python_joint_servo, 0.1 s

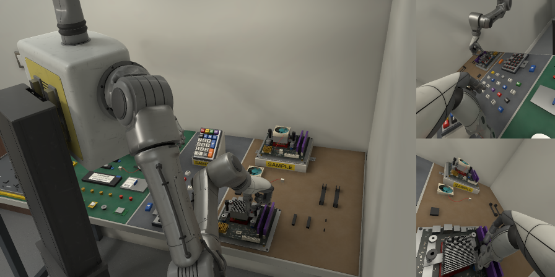R joints -14 37 -39 132 -14 -76 62, 384 -267 69, 2 0 -100, 98 -21 2, 0, tips 18 40 123, 19 61 122, 7 48 68, -11 47 60. L joints 27 72 -65 139 58 -42 -11, 378 191 134, 0 0 -100, -14 99 0, 104, tips 9 10 133, 25 -112 135, 7 -113 135, -11 -113 131. Torso joints 906. Base. Camera -306 -903 880, 54 67 -51, 75 -66 -7
right.servo_j([-0.246, 0.654, -0.676, 2.304, -0.251, -1.335, 1.081])
right.gripper.move(0.000)
right.move_thumb(0.018, 0.040, 0.123)
right.move_index(0.019, 0.061, 0.122)
right.move_middle(0.007, 0.048, 0.068)
right.move_ring(-0.011, 0.047, 0.060)
left.servo_j([0.476, 1.253, -1.130, 2.430, 1.013, -0.729, -0.200])
left.gripper.move(0.104)
left.move_thumb(0.009, 0.010, 0.133)
left.move_index(0.025, -0.112, 0.135)
left.move_middle(0.007, -0.113, 0.135)
left.move_ring(-0.011, -0.113, 0.131)
torso.move(0.906)
base.move(0.000, 0.000, 0.000)

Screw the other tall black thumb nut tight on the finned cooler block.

right.servo_j([-0.233, 0.426, -0.652, 2.235, -0.447, -1.588, 1.244])
right.move_thumb(0.022, 0.072, 0.104)
right.move_index(0.025, 0.033, 0.103)
right.move_middle(0.007, 0.048, 0.069)
right.move_ring(-0.011, 0.046, 0.061)
left.servo_j([0.478, 1.254, -1.130, 2.427, 1.019, -0.727, -0.204])
